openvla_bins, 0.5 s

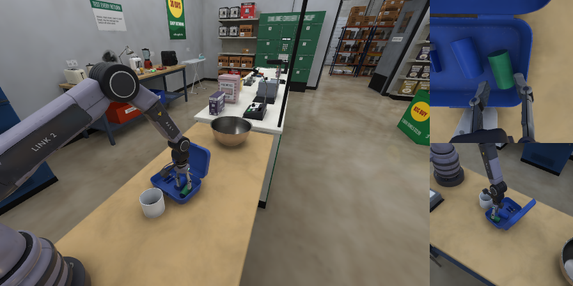R -128 171 728, 0 86 51, 94 18 -30, 36. Camera 590, 0 -85 -52

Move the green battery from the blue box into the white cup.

129 150 141 128 128 128 99
